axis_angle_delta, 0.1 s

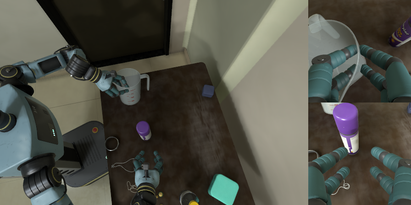R 439 -340 184, 39 66 -64, 87 -50 1, 35, tips 19 -26 131, 19 25 131, -19 26 131, -19 -25 131. L 476 -29 184, 51 -41 -76, -59 -81 4, 0, tips 19 5 130, 19 -9 131, -19 -7 130, -19 7 131. Camera 455 -403 922, 14 32 -94, 88 -48 -3

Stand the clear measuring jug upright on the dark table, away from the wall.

right position: 0.0 0.0 0.0; thumb: 0.0 0.0 0.0; index: 0.0 0.1 0.0; middle: 0.0 0.0 0.0; ring: 0.0 0.0 0.0
left position: -2.2 -0.9 -1.2; rotation: 0.64 -0.55 -0.54 11.2; thumb: 0.0 -1.0 -0.5; index: 0.0 1.7 -0.8; middle: 0.0 1.8 -1.0; ring: 0.0 -1.8 -1.0
